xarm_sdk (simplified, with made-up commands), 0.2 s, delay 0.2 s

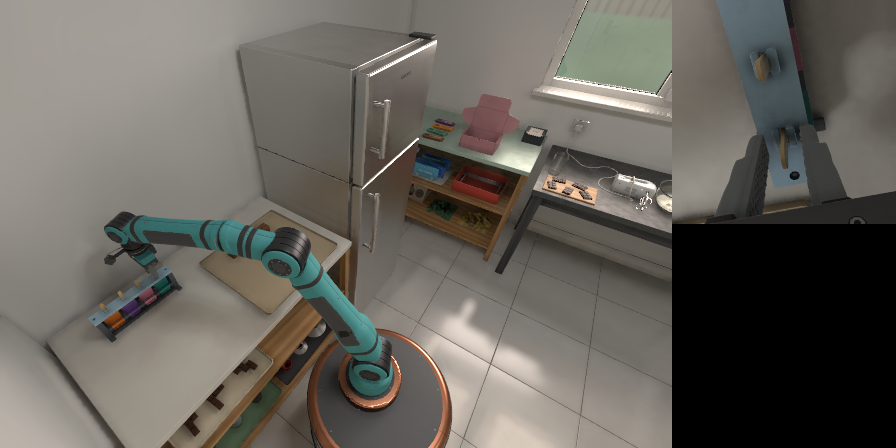R 704 536 923, 0 0 -100, 95 30 0, 26. Base. Camera -299 444 1835, 59 -45 -67, -61 -80 0
arm.set_servo_cartesian([704.5, 535.7, 922.6, 179.8, 0.2, 107.4])
arm.set_gripper_position(199)
base.move(0.0, 0.0, 0.0)

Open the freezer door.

arm.set_servo_cartesian([702.4, 531.1, 958.0, 179.8, 0.2, 107.9])
arm.set_gripper_position(431)
base.move(-0.1, -0.2, 0.0)
